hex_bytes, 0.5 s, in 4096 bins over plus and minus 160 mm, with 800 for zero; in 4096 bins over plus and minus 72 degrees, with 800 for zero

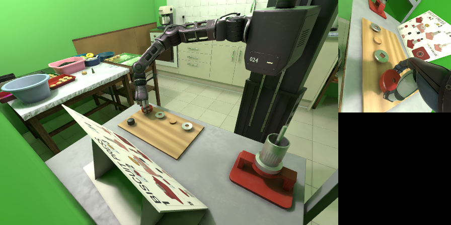R -149 447 679, 0 100 0, 14 0 -99, 54, tips 12 7 105, 20 74 106, 5 73 105, -8 33 49, -18 34 44. Base. Camera 1327, -4 58 81, 100 7 0

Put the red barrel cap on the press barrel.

AE6BA951B8027FC7A583F80080080080080080080080080080180D7F87FC80F7F3800800800
